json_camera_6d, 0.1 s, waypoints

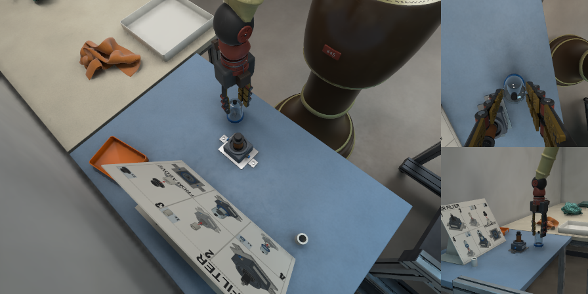R 45 -132 755, 7 42 91, 83 -53 18, 48. Base. Camera 717, -6 -42 -90
{"arm": {"position": [0.045, -0.132, 0.755], "rotation": [-0.556, -0.738, 0.382, 0.829, -0.529, 0.183], "gripper": 0.048}, "base": [0.000, 0.000, 0.000]}

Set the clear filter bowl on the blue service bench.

{"arm": {"position": [0.045, -0.132, 0.755], "rotation": [-0.557, -0.735, 0.385, 0.827, -0.531, 0.184], "gripper": 0.066}, "base": [0.001, 0.000, 0.000]}
